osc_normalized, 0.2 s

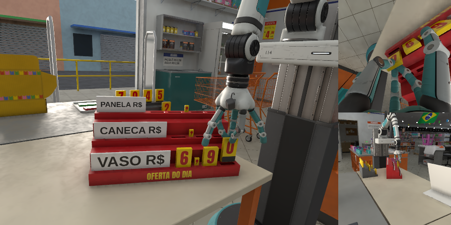R 470 84 121, -1 1 -100, -32 -95 -1, 7, tips 0 -12 146, 89 -29 145, 6 10 146, -7 10 146, -89 -29 145. Base. Camera 924 474 338, -50 -82 -26, -86 51 6

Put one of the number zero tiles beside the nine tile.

[0.004, -0.004, -0.027, 0.011, 0.006, 0.000, 0.86, 0.000, 0.000, 0.000, 0.000, 0.000, 0.000, 0.000, 0.000, 0.000, 0.000, 0.000, 0.000, 0.000, 0.000, 0.000, 0.000, 0.000, 0.000]
